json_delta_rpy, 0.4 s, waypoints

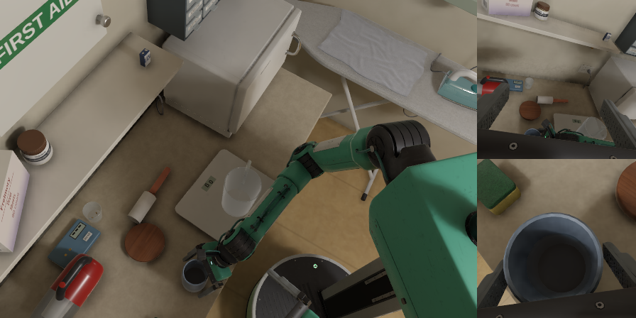R 553 -169 70, 61 11 -79, 17 -99 -1, 109. L 507 -2 584, 43 -83 -35, -84 -51 18, 110. Camera 672 87 1399, -24 -41 -88, -95 27 13

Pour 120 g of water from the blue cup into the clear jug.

{"right": {"position": {"x": -0.1, "y": -0.1, "z": -0.1}, "rotation": {"roll": 0.1, "pitch": -0.5, "yaw": 0.0}, "grip": 0.42}, "left": {"position": {"x": -0.1, "y": 0.0, "z": 0.1}}}
